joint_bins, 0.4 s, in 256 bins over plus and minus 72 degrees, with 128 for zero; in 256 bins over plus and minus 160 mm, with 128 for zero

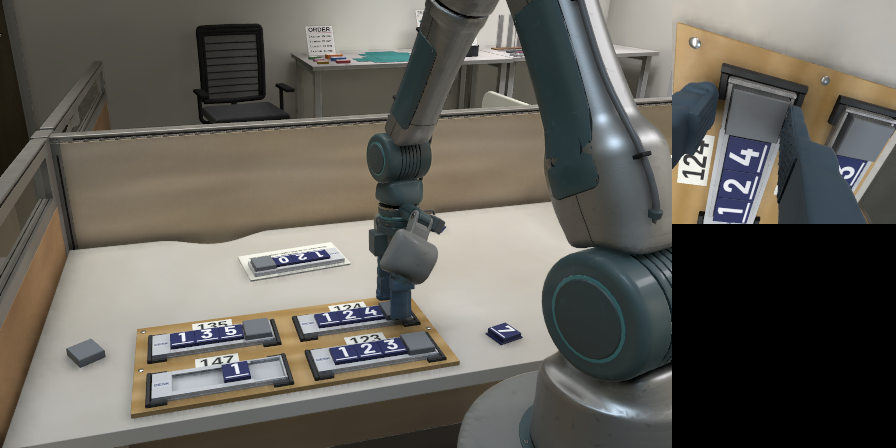R joints -3 24 128 2 35 -79, 417 27 33, -11 2 -99, -98 17 11, 53. Torso joints 60. Base. Camera -323 473 532, 84 -38 -38, -41 -91 0

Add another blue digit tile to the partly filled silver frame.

132 124 122 126 138 122 125 128 128 128 128
